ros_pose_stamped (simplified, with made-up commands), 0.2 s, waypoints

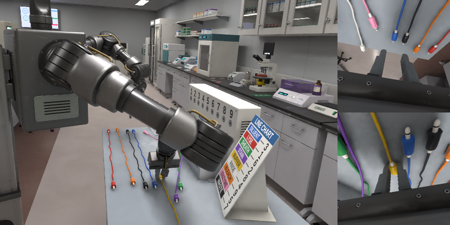R 407 -166 18, 15 42 -89, -94 34 0, 15. L 554 340 111, 15 42 -90, -94 35 0, 32. Base. Camera -117 -952 519, 55 79 -25, 83 -56 5
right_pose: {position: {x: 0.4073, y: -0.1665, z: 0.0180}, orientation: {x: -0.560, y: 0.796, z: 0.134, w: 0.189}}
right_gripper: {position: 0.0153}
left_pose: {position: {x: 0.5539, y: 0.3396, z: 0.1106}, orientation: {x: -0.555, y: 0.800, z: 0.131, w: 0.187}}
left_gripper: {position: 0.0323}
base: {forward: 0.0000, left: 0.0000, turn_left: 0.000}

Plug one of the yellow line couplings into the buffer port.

right_pose: {position: {x: 0.4060, y: -0.1682, z: 0.0218}, orientation: {x: -0.560, y: 0.796, z: 0.134, w: 0.189}}
right_gripper: {position: 0.0003}
left_pose: {position: {x: 0.5538, y: 0.3397, z: 0.1106}, orientation: {x: -0.555, y: 0.800, z: 0.131, w: 0.187}}
base: {forward: 0.0001, left: 0.0000, turn_left: 0.000}
